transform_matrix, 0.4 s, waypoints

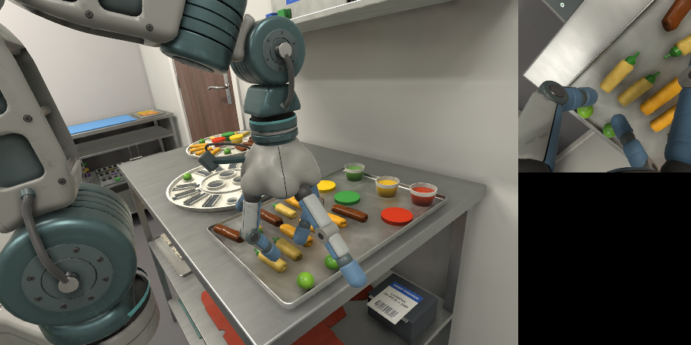R 396 -173 61, 0 1 -100, 100 2 0, 30, tips 0 -25 158, 124 0 138, 0 24 158, -124 0 138. Base. Camera 187 -472 320, 48 80 -37, 82 -56 -14
matrix: -0.015 1.000 -0.002 0.396 1.000 0.015 0.007 -0.173 0.007 -0.002 -1.000 0.061; gripper: 0.030; thumb: 0.000 -0.025 0.158; index: 0.124 0.000 0.138; middle: 0.000 0.024 0.158; ring: -0.124 0.000 0.138
base: 0.000 0.000 0.000

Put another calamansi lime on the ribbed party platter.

matrix: -0.005 1.000 0.001 0.395 1.000 0.005 -0.002 -0.212 -0.002 0.001 -1.000 0.048; index: 0.123 0.000 0.139; middle: 0.000 0.025 0.157; ring: -0.123 0.000 0.139
